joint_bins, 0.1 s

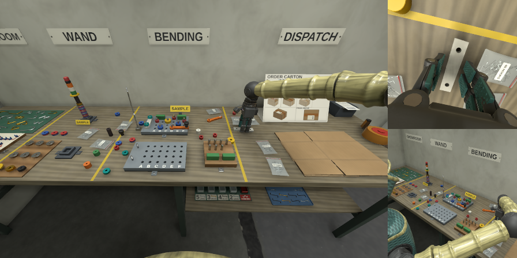R joints 116 30 50 82 -63 -69 -53, 874 -201 806, 1 0 -100, 100 3 1, 42. Torso joints 459. Base. Head 7 37. Camera 137 10 1322, 79 10 -60, 12 -99 0

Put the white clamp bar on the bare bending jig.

128 128 128 128 128 128 128 95 128 128 128 128 128 128
